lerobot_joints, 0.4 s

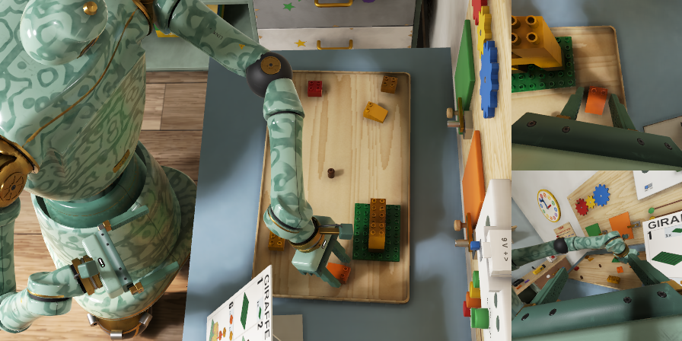R joints 18 30 20 142 -106 77 -38, 443 -178 979, 48 88 -7, 86 -48 -17, 110. L joints 96 2 -93 59 -150 84 49, 705 14 743, 47 7 -88, 15 -99 0, 46. Torso joints 166. Base. Camera 1046 -554 2356, -33 37 -87, 84 53 -10
{"right_j1.pos": 17.6, "right_j2.pos": 30.5, "right_j3.pos": 19.7, "right_j4.pos": 142.0, "right_j5.pos": -106.1, "right_j6.pos": 77.5, "right_j7.pos": -38.4, "right_grip.pos": 100, "left_j1.pos": 95.6, "left_j2.pos": 2.2, "left_j3.pos": -93.4, "left_j4.pos": 59.2, "left_j5.pos": -149.7, "left_j6.pos": 84.1, "left_j7.pos": 48.9, "left_grip.pos": 42, "t1.pos": 166.3, "forward.pos": 0.0, "left.pos": 0.0, "turn_left.pos": 0.0}

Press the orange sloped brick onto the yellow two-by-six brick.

{"right_j1.pos": 17.6, "right_j2.pos": 30.4, "right_j3.pos": 19.7, "right_j4.pos": 142.0, "right_j5.pos": -106.1, "right_j6.pos": 77.4, "right_j7.pos": -38.5, "right_grip.pos": 100, "left_j1.pos": 95.9, "left_j2.pos": 2.1, "left_j3.pos": -94.9, "left_j4.pos": 59.0, "left_j5.pos": -148.5, "left_j6.pos": 82.8, "left_j7.pos": 50.0, "left_grip.pos": 42, "t1.pos": 166.4, "forward.pos": 0.0, "left.pos": 0.0, "turn_left.pos": 0.0}
